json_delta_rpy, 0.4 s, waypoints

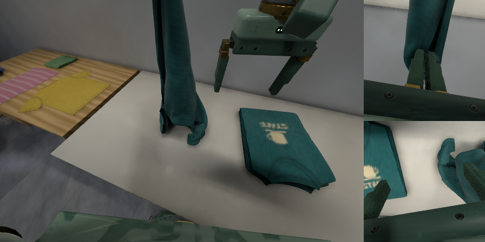R 396 -112 329, 0 0 -100, 0 100 0, 110. L 511 83 498, 54 -32 -78, 46 89 -4, 5. Base. Camera 166 6 486, 62 5 -78, 8 -100 0

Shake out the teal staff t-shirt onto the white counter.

{"right": {"position": {"x": 0.0, "y": 0.0, "z": 0.4}}, "left": {"position": {"x": 14.9, "y": -0.9, "z": 85.3}, "rotation": {"roll": -3.7, "pitch": -8.0, "yaw": -2.1}, "grip": 0.00}}
